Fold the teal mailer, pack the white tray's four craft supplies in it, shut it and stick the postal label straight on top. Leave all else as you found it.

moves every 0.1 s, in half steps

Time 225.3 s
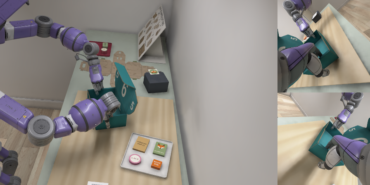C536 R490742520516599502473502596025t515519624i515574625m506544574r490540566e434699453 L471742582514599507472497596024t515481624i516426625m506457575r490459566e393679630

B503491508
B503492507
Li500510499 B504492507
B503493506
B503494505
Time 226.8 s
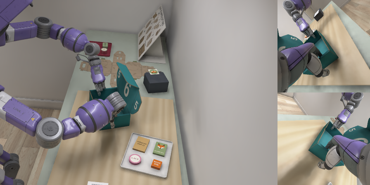C536 R494742520516599503469502595025t515519624i515574625m506544574r490540566e442699451 L473742582514599508469497595025t515481624i515426625m506457575r490459566e394679626

B503493506
Ri501489499 B503492506
B504492507
B504491508
B504491508
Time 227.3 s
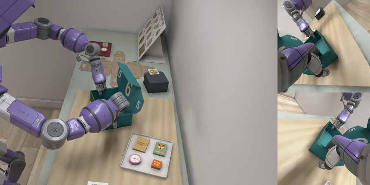C536 R497742521516599503466502594025t515519624i515574626m507543575r490540566e446699450 L474742582514599508466497594025t515481624i515426625m506457575r490459566e394679624

B504490508
Ri501489498 B504490509
Rm499500500 Li502510498 B504489509
B504490509
B504490509
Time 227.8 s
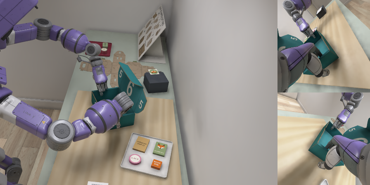C536 R501742521516599504464502593025t515519624i515574626m506543575r490540566e452699449 L475742582513599508463497593024t515481624i516426625m506457575r490459566e394679621

Rm500500499 Li501510499 B504491508
Ri500489497 B504491508
Li500510499 B504491507
B504492507
Rm500500501 B503493506
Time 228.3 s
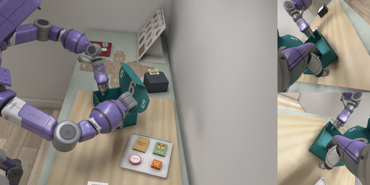C536 R504742522516599504461502592024t515519624i515573625m506543573r490540566e457699448 L477742581513599509461497592025t515481624i515425626m506457575r490459566e395679619

Ri501490498 Li501511498 B502494506
B502495504
Ri501491499 B502496503
hold
Li501511498
